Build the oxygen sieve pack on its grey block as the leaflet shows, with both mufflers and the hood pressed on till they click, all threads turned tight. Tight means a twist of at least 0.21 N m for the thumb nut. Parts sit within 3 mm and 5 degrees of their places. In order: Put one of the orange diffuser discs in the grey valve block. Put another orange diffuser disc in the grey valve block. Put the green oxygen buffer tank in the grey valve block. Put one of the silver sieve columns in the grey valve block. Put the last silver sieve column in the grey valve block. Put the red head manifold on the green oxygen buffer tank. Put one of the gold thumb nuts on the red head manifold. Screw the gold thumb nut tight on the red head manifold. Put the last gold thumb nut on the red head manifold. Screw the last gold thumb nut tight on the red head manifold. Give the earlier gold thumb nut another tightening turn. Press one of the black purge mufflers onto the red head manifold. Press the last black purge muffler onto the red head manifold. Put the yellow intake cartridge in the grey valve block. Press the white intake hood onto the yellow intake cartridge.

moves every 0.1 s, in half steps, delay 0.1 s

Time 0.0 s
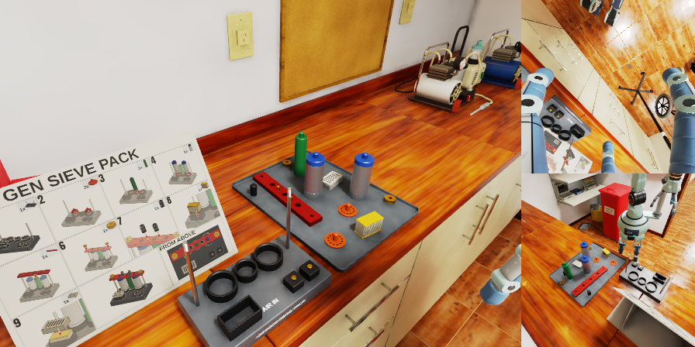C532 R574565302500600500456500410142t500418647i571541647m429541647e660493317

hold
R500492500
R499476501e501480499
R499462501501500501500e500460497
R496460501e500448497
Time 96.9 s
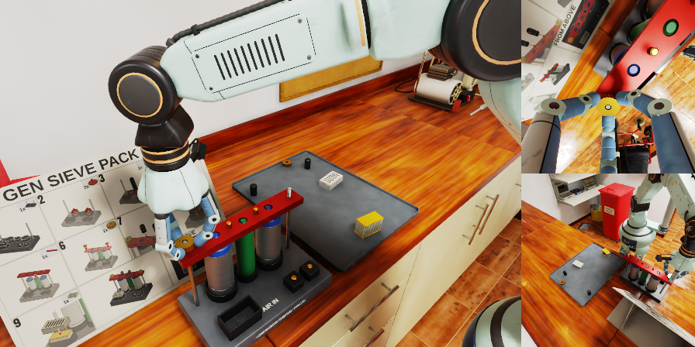C532 R468591343500600500564500423024t500480646i518510647m483510647e553511336

R500500500500610500500i483491491m516490491
R500500500500610500500
R500500500500610500500
R500500500500608500500
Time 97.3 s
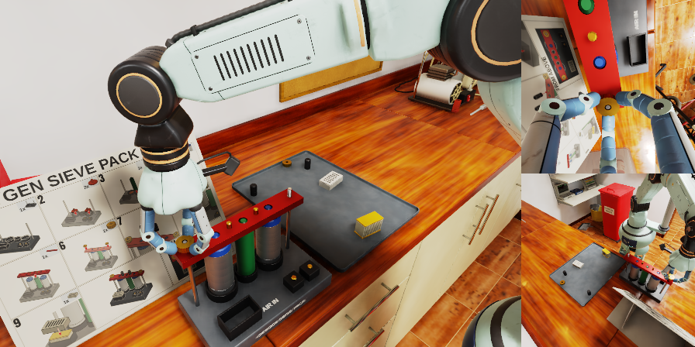C532 R468592343500600500485500401023t500480646i518509646m483510647e553511336

R500500500500610500500
R500500500500610500500
R500500500499608502500
R501500498501610503500
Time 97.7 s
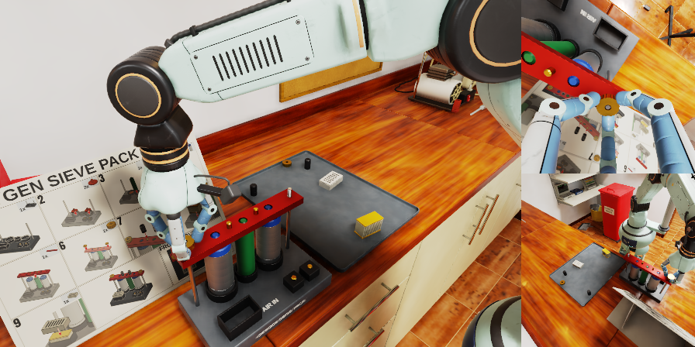C532 R468592343500600500417500444023t500480646i518509646m483510647e553511336

R501500498500610500500
R500500500500608500500
R500500500500610500500
R501500498499610502500
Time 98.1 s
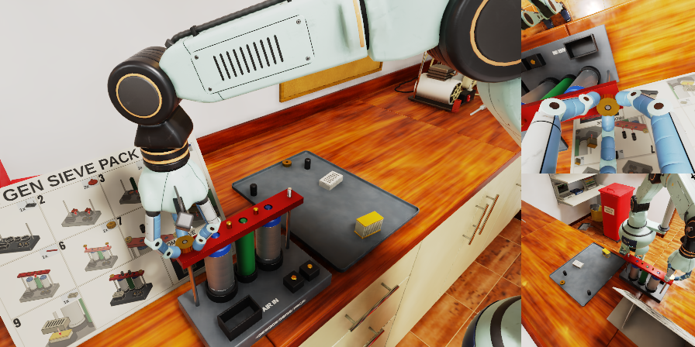C532 R468592343500600500403500523023t500480646i517509646m483510647e553511336

R501500498499610502500
R501500498500608500500
R500500500500610500500
R500500500500610500500
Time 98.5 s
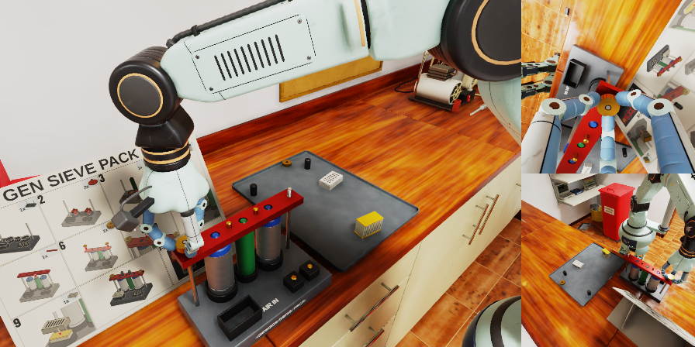C532 R468592343500600500451500587023t500480646i518510646m483510647e553511336

R500500500502610501500
R500500500502610501500
R500500500499610502500
R500500500499610502500
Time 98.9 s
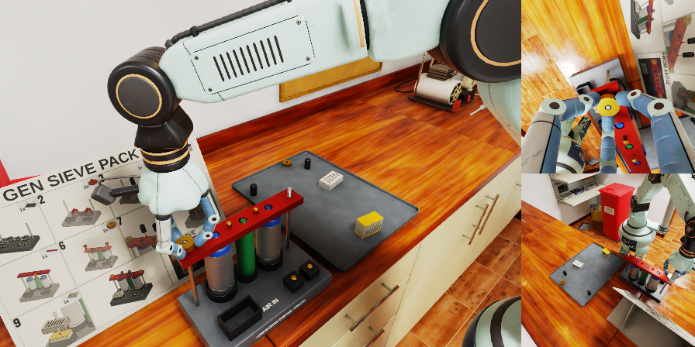C532 R468592343500600500531500595023t500480646i518509646m483510647e553511336

R500500500500610500500
R498500499500608500500
R500500500502600501500
R500500500502564501500
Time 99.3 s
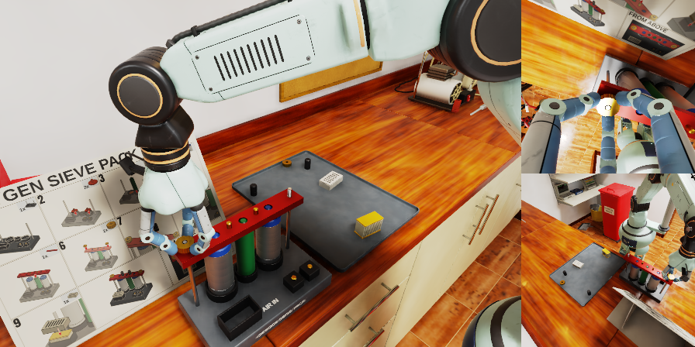C532 R468592343500600500591500541023t500480646i518509646m483510647e553511336

R500500500500522500500
hold
hold
R500500500500498500500t500506497i491496496m508495496
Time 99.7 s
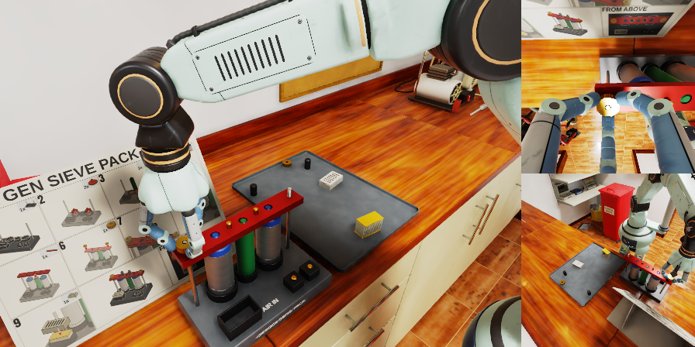C532 R468592343500600500599500514023t500480646i518509646m483510647e553511336

R500500500500490500500t500500499i499500500m501500500
R500500500500452500500t500498500i502501500m498501500
R500500500501412498500t500496500i504502500m497502500
R500500500501394498500t500495500i505502499m495504499
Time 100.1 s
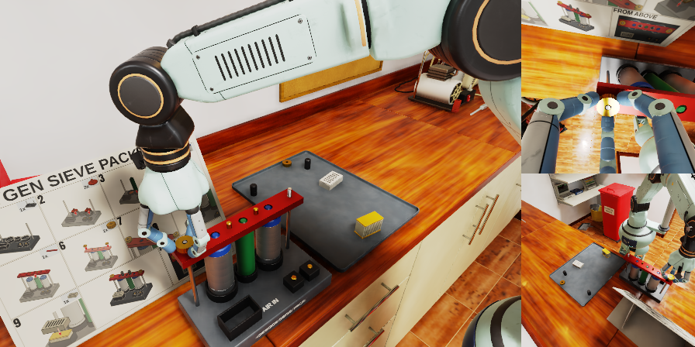C532 R468592343500600500592500538027t500478646i519511647m481510647e553511336

R500500500500388500500t500495501i504502500
R500500500500390500500t500498500m497502500
R500500500500390500500
R500500500498390499500
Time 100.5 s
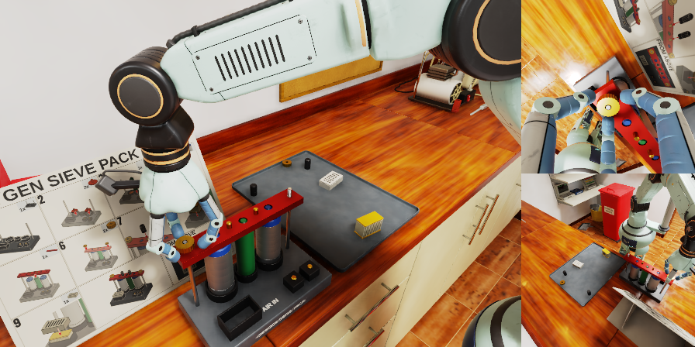C532 R468592343500600500534500594037t500473647i523513646m477514646e553511336

R500500500499390497500
R500500500501390498500
R498500499500390500500
R500500500500390500500
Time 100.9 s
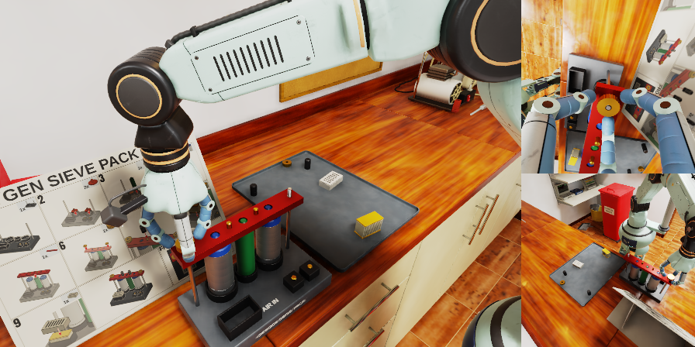C532 R468592343500600500453500588037t500474646i523513647m477514647e553511336

R500500500500390500500
R500500500500390500500
R500500500501392498500
R500500500501392498500
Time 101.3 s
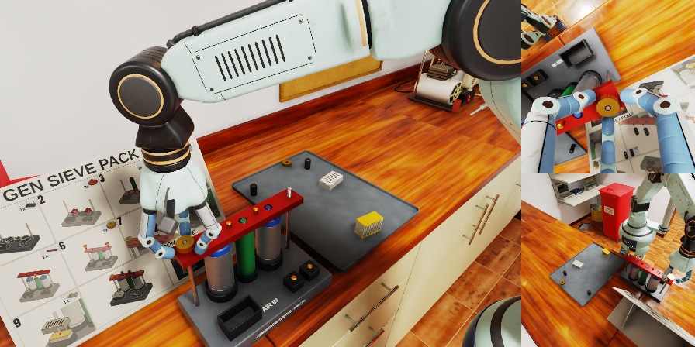C532 R468592343499600500403499525037t500474646i523513647m477514647e553511336

R500500500499390497500
R500500500498388499500
R500500500500390500500
R500500500500392500500
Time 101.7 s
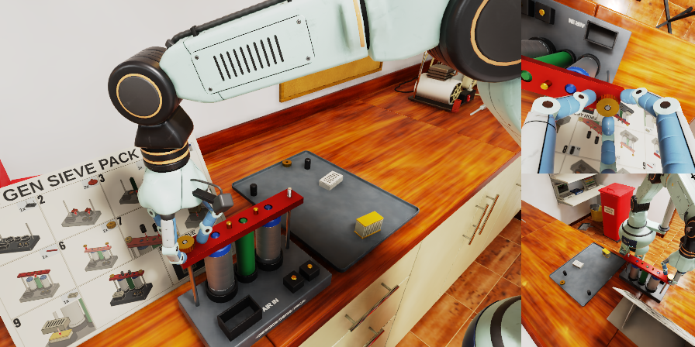C532 R468592343500600500417500445037t500474646i523513647m477514647e553511336

R500500500500390500500
R500500500500390500500
R500500500501390498500
R500500500501388498500
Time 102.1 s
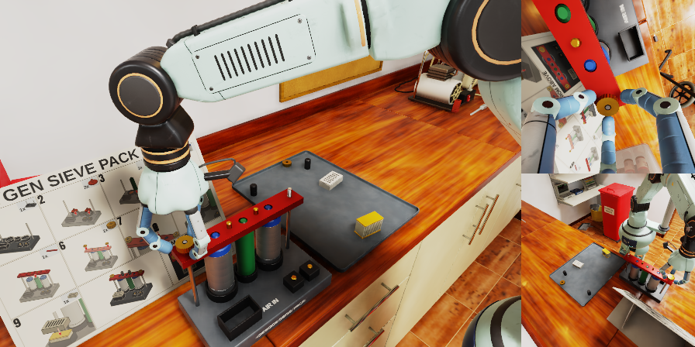C532 R468592343500600500484500401037t500474646i523513647m477514647e553511336

R500500500500388500500
R500500500500390500500
R500500500500390500500
R500500500500392500500
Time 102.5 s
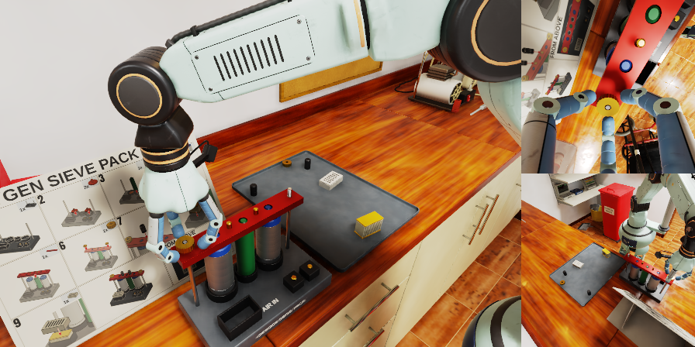C532 R468592343500600500563500422037t500474646i523513647m477514647e553511336

R500500500500400500500
R500500500500436500500
R500500500500476500500
hold
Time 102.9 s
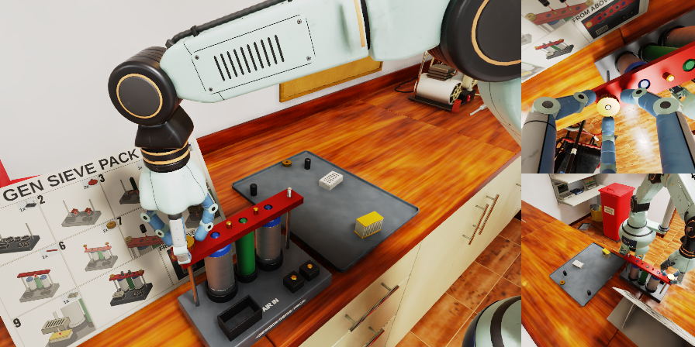C532 R468592343500600500596500471037t500474646i523513647m477514647e553511336

hold
R500500500500502500500t500504500i496498500m504497500
R500500500500504500500
R500500500500506500500t500504500i496498500m504497500
Rt500504500i496498500m504498500
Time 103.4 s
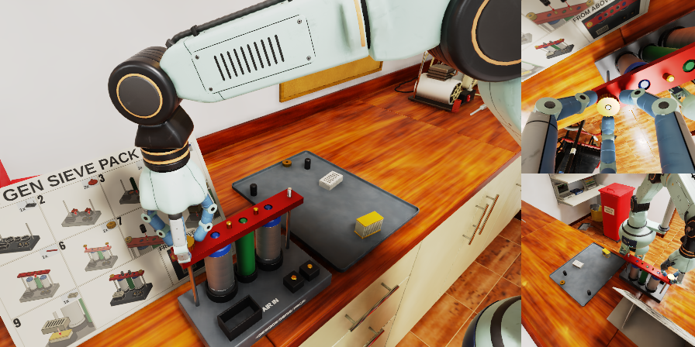C532 R468592343500600500595500470032t500476646i521512647m479512647e553511336

R500500500500504500500t500504500i496498500m504498500
R500500500500512500500t500499500i499500500m505498500
R500502500500550500500t500503499i495497498m504498498
R500502500500588500500t500508496i489494494m510494494
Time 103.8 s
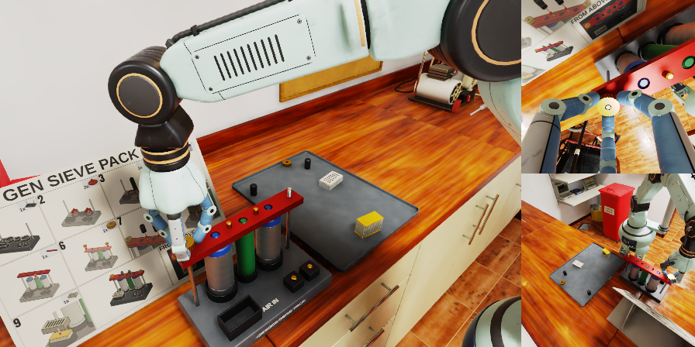C532 R468592343500600500593500465027t500479647i519511647m482511647e553511336

R500502500500606500500t500513494i483491491m515490491
R500500500500608500500t500513494i483492491
R500500500500610500500t500512495
R500500500500610500500
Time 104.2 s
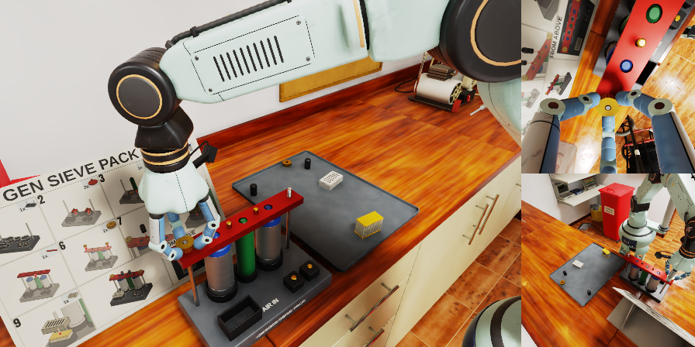C532 R468592343500600500546500411024t500480646i518509646m483510646e553511336

R500500500500610500500i484492492m515490492
R500500500500610500500
R500500500502610501500
R500500500502610501500
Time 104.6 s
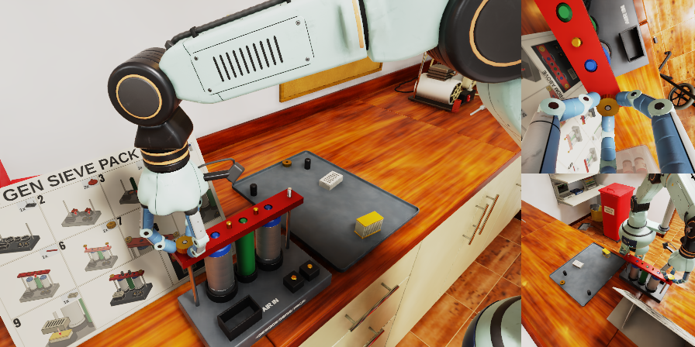C532 R468592343500600500465500406024t500480646i517510646m483510646e553511336

R501500498499610502500
R500500500499610502500
R500500500500610500500
R500500500500608500500
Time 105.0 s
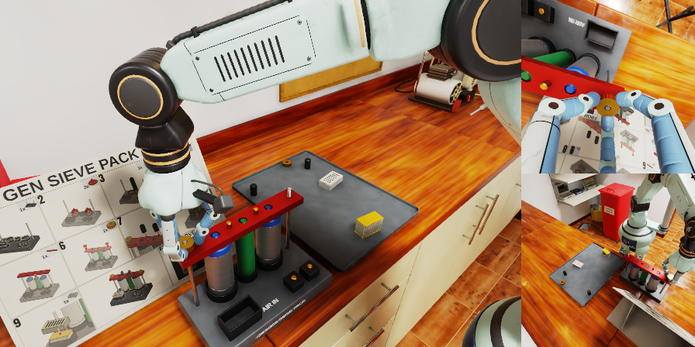C532 R468592343500600500407500463024t500480646i517510646m483509646e553511336

R500500500500608500500
R501500498500610500500
R501500498499610502500
R500500500499608502500
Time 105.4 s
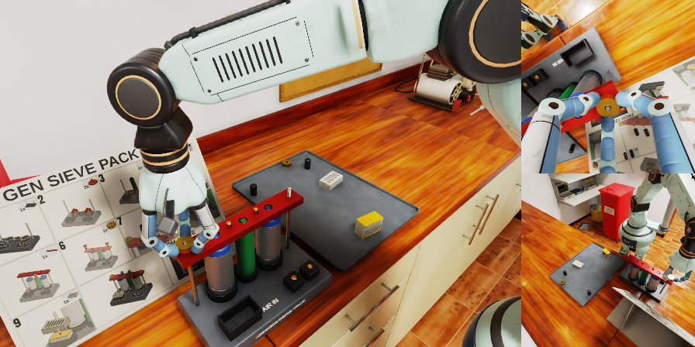C532 R468592343501600500410500543024t500480646i517510646m482510646e553511336

R500500500500610500500
R501500498500610500500
R501500498502610501500
R501500498502610501500
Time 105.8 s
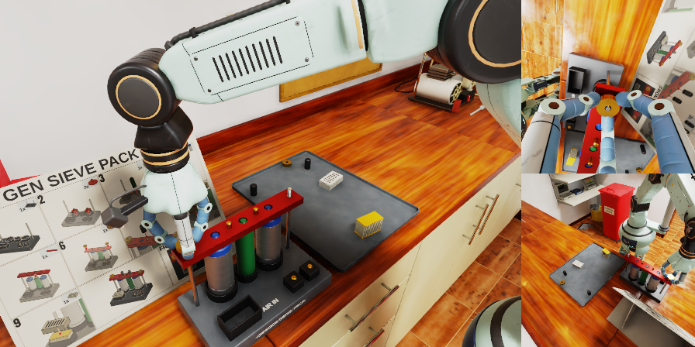C532 R468592343500600500470500595024t500480646i517510646m482510646e553511336

R501500498500608500500
R500500500499608502500
R500500500501610503500
R501500498502610501500
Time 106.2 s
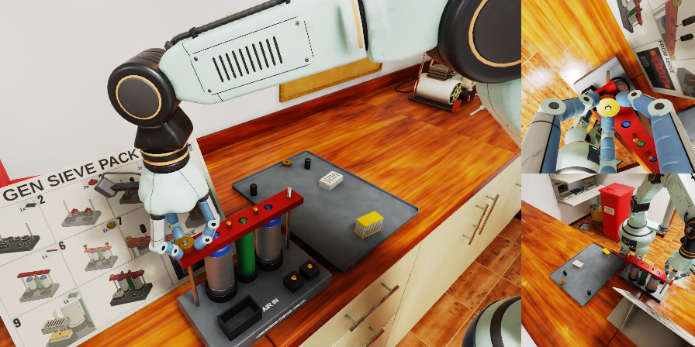C532 R468592343500600500550500587024t500480646i517510646m483510646e553511336

R501500498500610500500
R500500500500604500500
R500500500500564500500
hold
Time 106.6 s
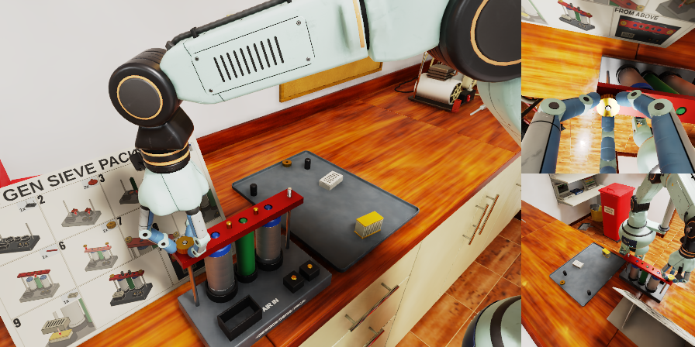C532 R468592343500600500597500523024t500480646i517510646m483510646e553511336

hold
R501500498500500500500
hold
Rt500509497i489493495m511492494
R500500500500498500500t500503499i496498498m504497498
R500500500500488500500t500499500i501501500m499501500
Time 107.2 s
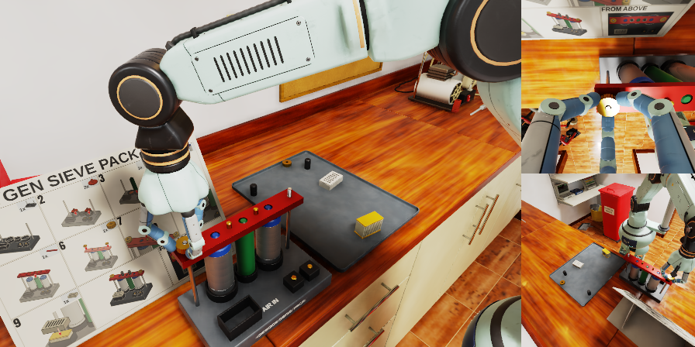C532 R468592343500600500599500514024t500480646i517510646m483510646e553511336

R498500499500452500500t500497500i502502500m497502500
R500500500500412500500t500496500i504502500m496503500
R500500500500394500500m497502500
R500500500500390500500
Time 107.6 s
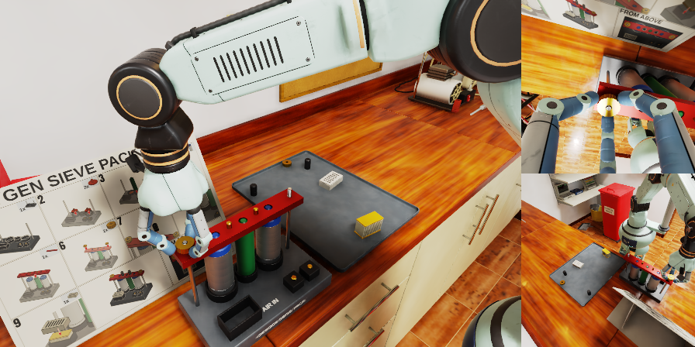C532 R468592343500600500588500547030t500477646i520512646m480511646e553511336

R500500500500390500500t500499500m498501500
R500500500501390498500t500499500i501501500
R500500500501388498500t500499500
R500500500498390499500t500499500
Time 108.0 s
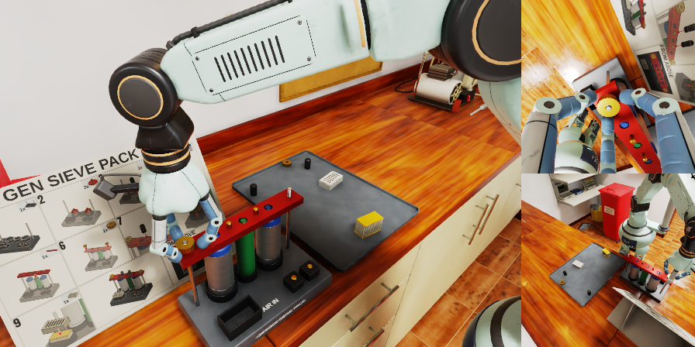C532 R468592343500600500525500597035t500475646i522513646m477513646e553511336

R500500500498390499500
R500500500500390500500
R500500500500390500500
R500500500500390500500
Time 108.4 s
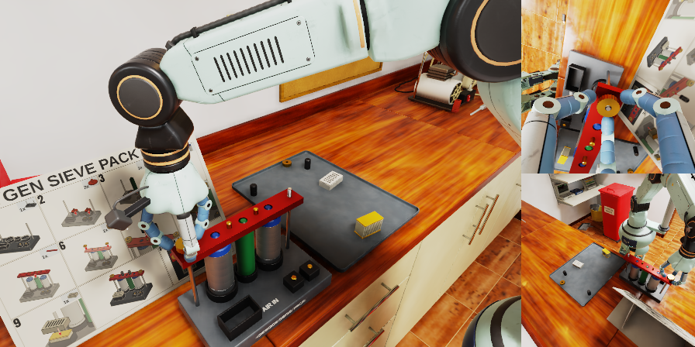C532 R468592343500600500444500583037t500474646i523513646m477513646e553511336

R500500500501388498500
R500500500501390498500
R500500500500392500500
R500500500500390500500
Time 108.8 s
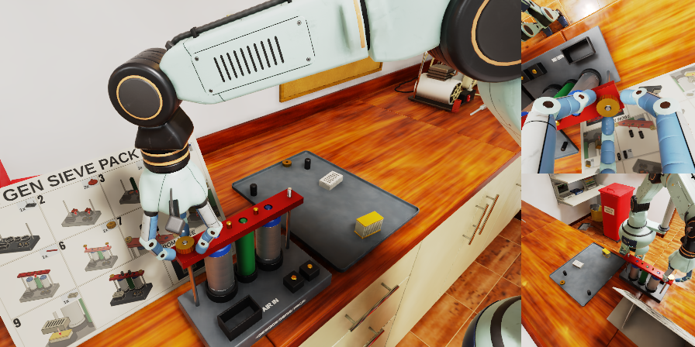C532 R468592343500600500401500515037t500474646i523513646m477513646e553511336

R500500500501390498500
R500500500501390498500
R500500500498390499500
R500500500498392499500
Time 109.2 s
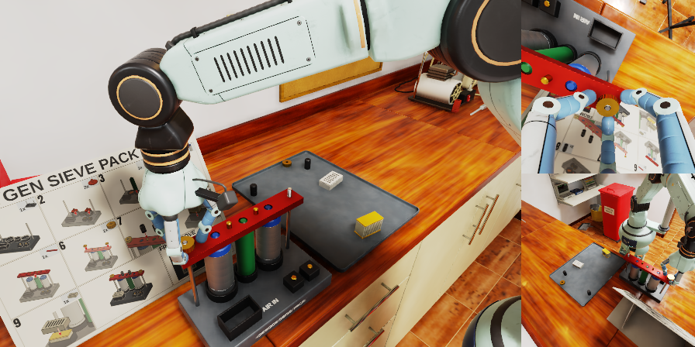C532 R468592343500600500423500436037t500474646i523513646m477513646e553511336

R500500500500390500500
R500500500500390500500
R500500500500390500500
R500500500500392500500
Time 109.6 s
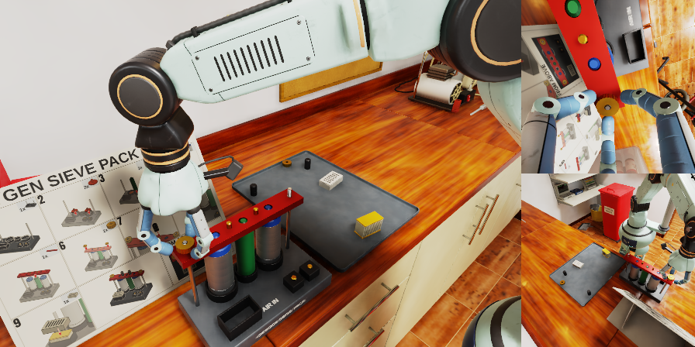C532 R468592343500600500495500400037t500474646i523513646m477513646e553511336

R500500500500390500500
R500500500500390500500
R500500500500390500500
R500500500502398501500
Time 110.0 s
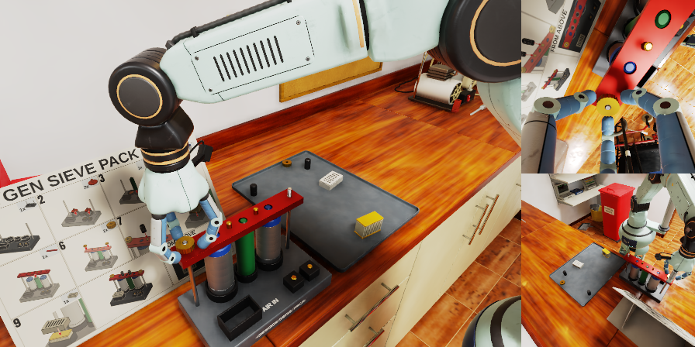C532 R468592343500600500571500429037t500474646i523513646m477513646e553511336

R500500500502436501500
R500500500500478500500
hold
hold
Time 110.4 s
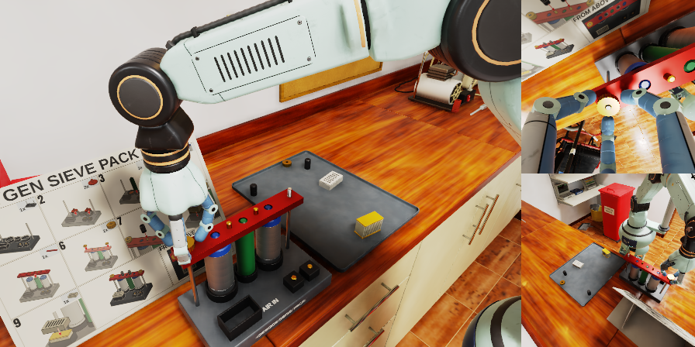C532 R468592343500600500596500471037t500474646i523513646m477513646e553511336

R500500500500502500500t500505500i496497500m504498500
R500500500500504500500
R500500500500504500500m504498500
R500500500500504500500t500505500i496498500m504498500
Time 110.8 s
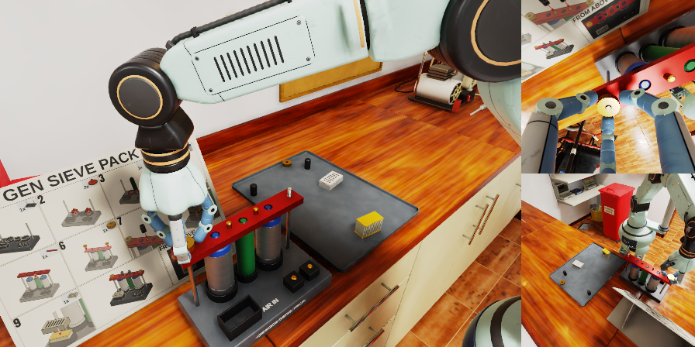C532 R468592343500600500595500469030t500477646i520512647m479512647e553511336

R500500500500506500500i496498500m504498500
R500500500500512500500t500499500i500500499m504498500
R501502498500548500500t500503498i495497498m504497498
R501502498500588500500t500509496i489494495m510494495
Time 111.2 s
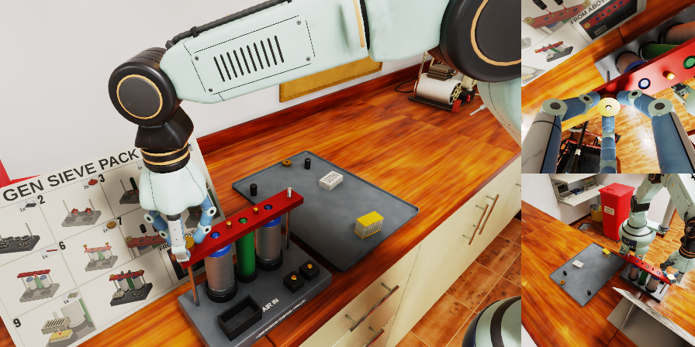C532 R468592343500600500593500464026t500479647i519511647m482511647e553511336

R500500500500606500500t500513494i483492492m514491492
R500500500500610500500t500514494i482492491m514491492
R500500500500610500500
R500500500500608500500m514491492
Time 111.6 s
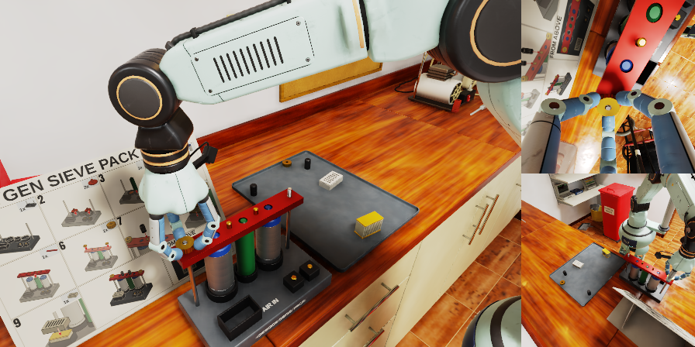C532 R468592343500600500545500411024t500480646i518509646m483510646e553511336

R500500500500610500500i484492492
R501500498500610500500
R501500498500610500500
R500500500500608500500
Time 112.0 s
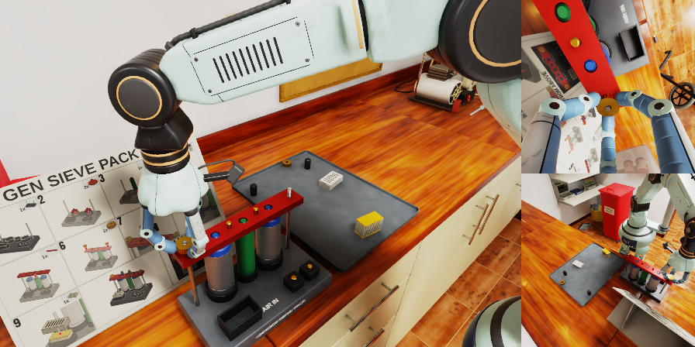C532 R468592343500600500464500407023t500480646i517510646m483510646e553511336

R500500500500608500500
R501500498502608501500
R501500498502610501500
R501500498499610502500
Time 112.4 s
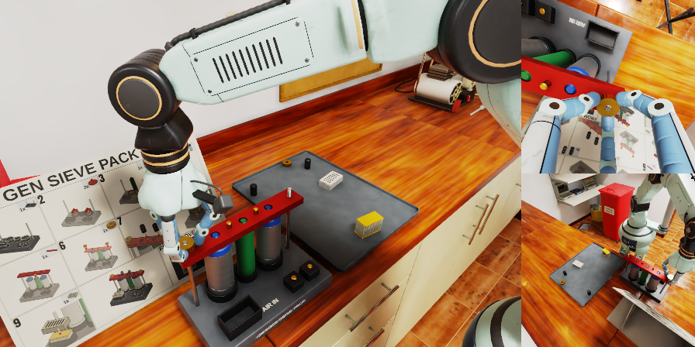C532 R468592343500600500408500462023t500480646i517510646m483510646e553511336

R500500500499610502500
R500500500500610500500
R500500500500608500500
R500500500500608500500
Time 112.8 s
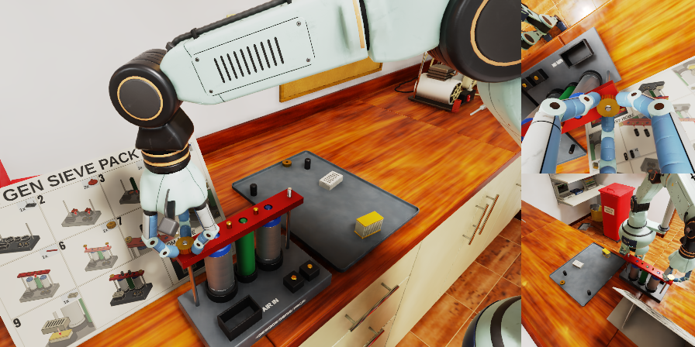C532 R468592343500600500410500543023t500480646i517510646m483510646e553511336

R500500500500610500500i486490492m515490491
R500500500502610501500
R500500500501610503500
R501500498499610502500
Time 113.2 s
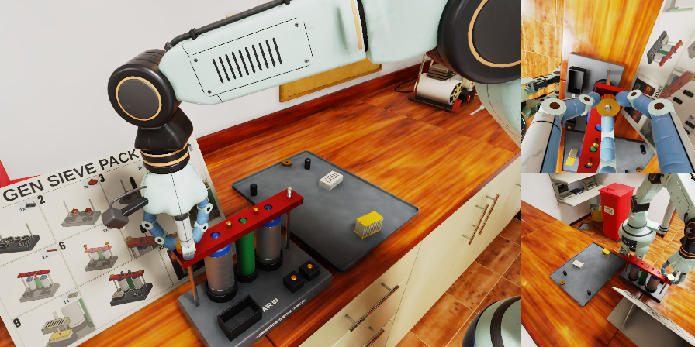C532 R468592343501600500470500595023t500480646i517509646m483510646e553511336

R500500500500610500500
R498500499500610500500
R498500499502610501500
R500500500502610501500
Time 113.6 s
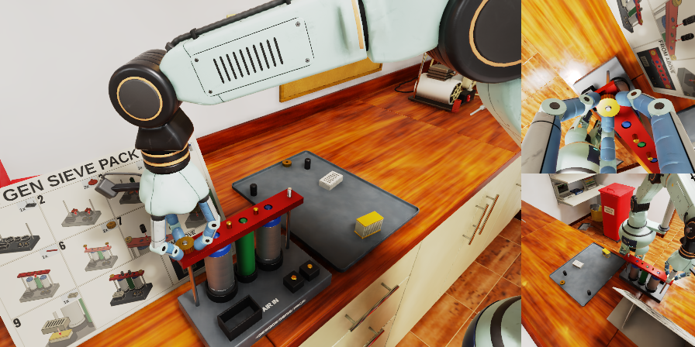C532 R468592343500600500550500586023t500481646i518510646m483510646e553511336

R500500500500610500500
R500500500500600500500
R500500500500564500500
R500500500500522500500
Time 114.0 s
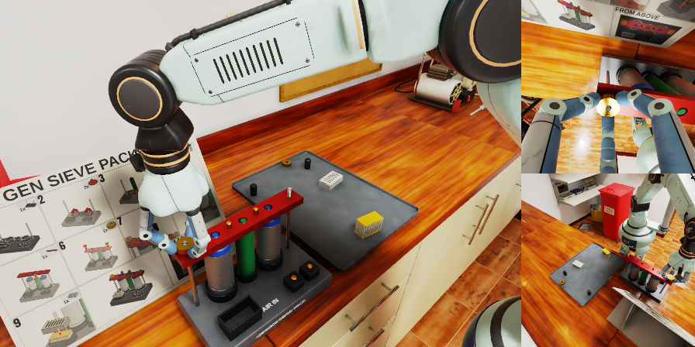C532 R468592343500600500597500524023t500480646i518509646m483510646e553511336

hold
R500500500500500500500
Rt500510496i488493494m511492494
Rt500503499i496498499m504497499
Rt500499500i501500500m499501500
Rt500497500i503501500m497502500
Rt500495500i504502500m496502500
Rt500493500i505504500m494503500
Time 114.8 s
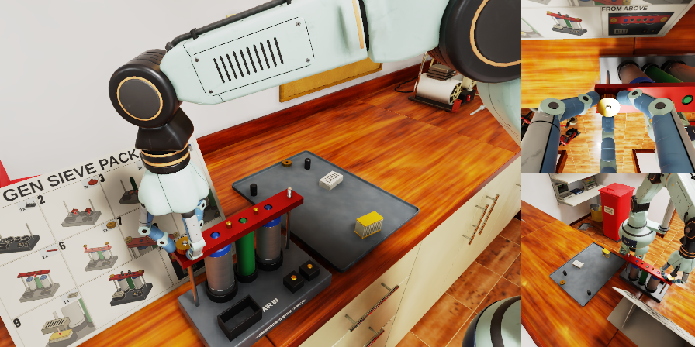C532 R468592343500600500599500514028t500478647i520510647m481511646e553511336

Rt500495500i504503500m496502500
hold
Rm499501500
hold
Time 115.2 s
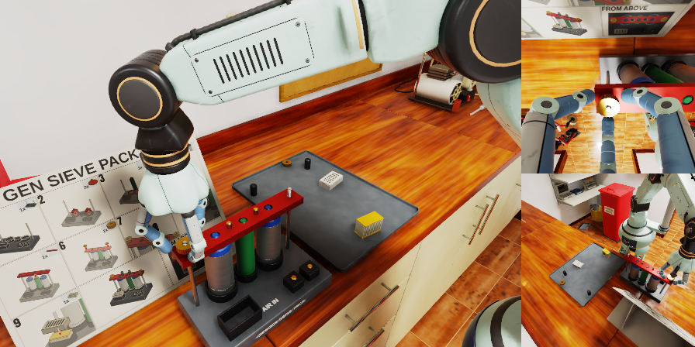C532 R468592343500600500599500514039t500472646i524514647m476514646e553511336

hold
R500480500t500498500i502501500m498501500
R503462503
R510456526500492500500i501501500
R522460558500482500500
